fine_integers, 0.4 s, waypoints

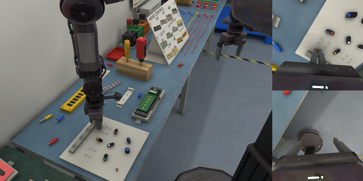R 403 -186 936, 0 0 -100, 0 -100 0, 110. L 290 494 804, 0 0 -100, -97 25 0, 5. Base. Camera -353 550 1493, 74 -25 -63, -33 -94 -1
40292,-18577,93640,31406,-1,-31,11000,29031,49396,80372,-19199,24846,14,519,0,0,0

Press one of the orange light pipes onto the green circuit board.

40286,-18596,93636,31417,-5,-29,11000,29026,49323,82972,-19199,24844,12,0,-3,-1,0
